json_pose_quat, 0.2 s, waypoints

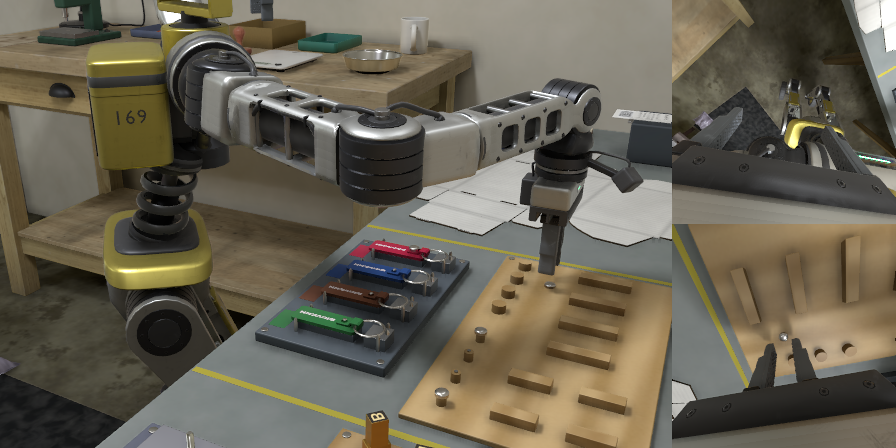R 451 -397 36, 0 0 -100, -67 -74 0, 23. L 180 214 303, 0 0 -100, 0 -100 0, 110. Base. Camera -52 -1162 457, 24 89 -39, 96 -26 0
{"right": {"position": [0.451, -0.397, 0.036], "rotation": [0.001, 0.932, -0.362, 0.001], "gripper": 0.023}, "left": {"position": [0.180, 0.214, 0.303], "rotation": [0.000, 1.000, 0.000, 0.000], "gripper": 0.110}, "base": [0.000, 0.000, 0.000]}

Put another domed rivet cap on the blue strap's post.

{"right": {"position": [0.451, -0.397, 0.026]}}
